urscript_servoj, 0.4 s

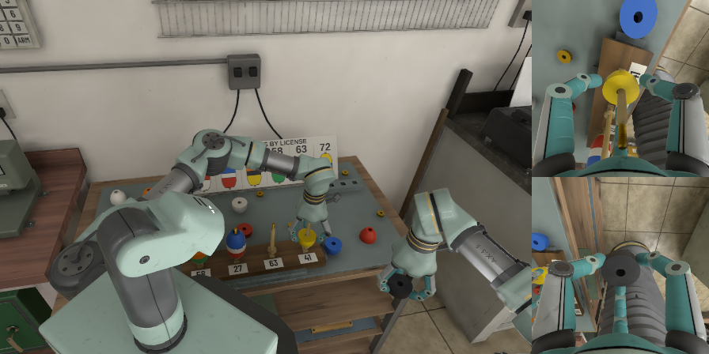R joints 107 52 -95 110 -116 115 4, 455 -266 227, 0 0 -100, -96 -28 0, 48, tips 0 -32 146, 28 16 146, -28 16 146. L joints 99 8 -110 73 -102 90 -54, 562 13 120, 0 1 -100, 1 -100 -1, 61, tips 0 39 146, 33 -19 146, -33 -19 146. Torso joints 289. Base. Camera -85 -223 890, 66 40 -63, 54 -84 3
servoj([1.8601, 0.9052, -1.6627, 1.9283, -2.0229, 1.9996, 0.0724]) # right
rq_move(168) # right
set_thumb([0.000, -0.032, 0.146]) # right
set_index([0.028, 0.016, 0.146]) # right
set_middle([-0.028, 0.016, 0.146]) # right
servoj([1.7343, 0.1346, -1.9210, 1.2702, -1.7766, 1.5663, -0.9504]) # left
rq_move(146) # left
set_thumb([0.000, 0.039, 0.146]) # left
set_index([0.033, -0.019, 0.146]) # left
set_middle([-0.033, -0.019, 0.146]) # left
set_torso([0.289])
set_base([0.000, 0.000, 0.0000])

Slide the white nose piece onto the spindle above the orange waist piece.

servoj([1.8123, 0.6560, -1.6228, 1.7924, -2.0199, 1.9795, 0.1967]) # right
rq_move(196) # right
set_thumb([0.001, -0.012, 0.138]) # right
set_index([0.004, 0.003, 0.136]) # right
set_middle([-0.005, 0.000, 0.135]) # right
servoj([1.9093, 0.1940, -1.8983, 1.3097, -1.7040, 1.7107, -1.0231]) # left
rq_move(132) # left
set_thumb([0.000, 0.042, 0.146]) # left
set_index([0.037, -0.021, 0.146]) # left
set_middle([-0.036, -0.021, 0.146]) # left
set_base([0.000, 0.000, -0.0006])
